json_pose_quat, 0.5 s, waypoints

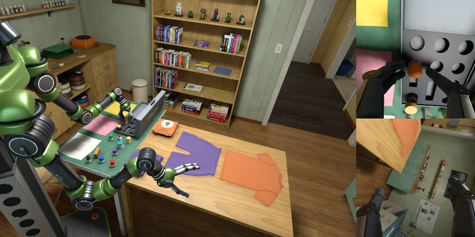R 624 -415 1121, 91 -27 -31, 38 26 89, 126, tips 0 -75 146, 12 74 147, -12 74 147. L 545 508 855, 0 0 -100, 71 -71 0, 41, tips 0 30 145, 12 -29 147, -12 -29 147. Base. Camera 274 -916 1895, 38 72 -58, 90 -43 6
{"right": {"position": [0.624, -0.415, 1.121], "rotation": [0.524, 0.551, 0.594, 0.261], "gripper": 0.126, "thumb": [0.000, -0.075, 0.146], "index": [0.012, 0.074, 0.147], "middle": [-0.012, 0.074, 0.147]}, "left": {"position": [0.545, 0.508, 0.855], "rotation": [0.001, 0.923, 0.384, -0.003], "gripper": 0.041, "thumb": [0.000, 0.030, 0.145], "index": [0.012, -0.029, 0.147], "middle": [-0.012, -0.029, 0.147]}, "base": [0.000, 0.000, 0.000]}

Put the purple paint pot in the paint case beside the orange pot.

{"left": {"position": [0.532, 0.482, 0.890], "gripper": 0.042, "thumb": [0.000, 0.031, 0.145], "middle": [-0.012, -0.029, 0.146]}}
